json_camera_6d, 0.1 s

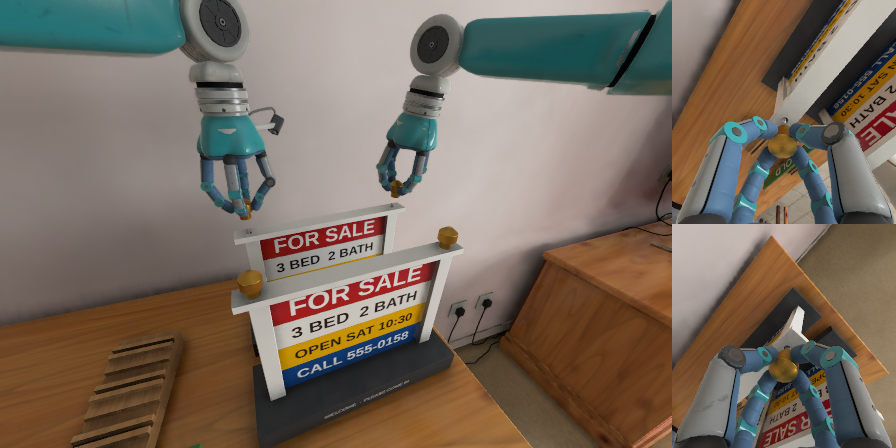R 117 -75 463, -16 82 54, 31 56 -76, 21, tips 0 -17 123, 17 0 123, 0 18 123, -17 0 123. L -142 -30 371, 0 88 47, 98 -10 19, 21, tips 0 16 122, 18 0 122, 0 -18 123, -17 0 123. Base. Head -12 29. Camera 441, 0 -88 -48
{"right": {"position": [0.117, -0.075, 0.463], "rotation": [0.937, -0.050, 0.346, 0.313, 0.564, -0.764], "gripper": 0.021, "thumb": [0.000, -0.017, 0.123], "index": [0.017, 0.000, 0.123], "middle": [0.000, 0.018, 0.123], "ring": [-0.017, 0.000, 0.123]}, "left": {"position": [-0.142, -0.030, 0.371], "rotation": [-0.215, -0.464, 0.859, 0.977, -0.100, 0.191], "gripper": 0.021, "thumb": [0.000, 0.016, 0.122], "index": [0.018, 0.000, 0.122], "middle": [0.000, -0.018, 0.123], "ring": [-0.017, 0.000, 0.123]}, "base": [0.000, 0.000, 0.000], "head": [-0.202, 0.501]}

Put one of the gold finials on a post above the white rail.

{"right": {"position": [0.117, -0.075, 0.462], "rotation": [0.937, -0.052, 0.346, 0.313, 0.565, -0.763], "gripper": 0.006, "thumb": [-0.001, -0.006, 0.117], "index": [0.002, -0.001, 0.115], "middle": [-0.004, 0.001, 0.114], "ring": [-0.002, -0.001, 0.116]}, "left": {"position": [-0.142, -0.026, 0.373], "rotation": [-0.215, -0.464, 0.860, 0.977, -0.101, 0.190], "gripper": 0.006, "thumb": [-0.001, 0.004, 0.116], "index": [0.003, 0.000, 0.116], "middle": [-0.003, -0.002, 0.115], "ring": [-0.001, 0.000, 0.115]}, "base": [0.000, 0.000, 0.000], "head": [-0.201, 0.501]}
